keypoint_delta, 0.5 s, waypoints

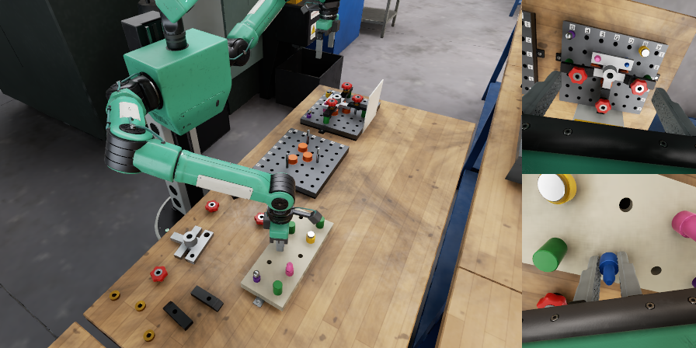R 25 787 567, 0 100 0, -13 0 -99, 21. L 232 538 1306, -1 100 0, 51 0 86, 110. Base. Camera 824, -3 67 74, 100 4 0

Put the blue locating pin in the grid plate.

R499440510499500479505500521 L500500500 B500500500
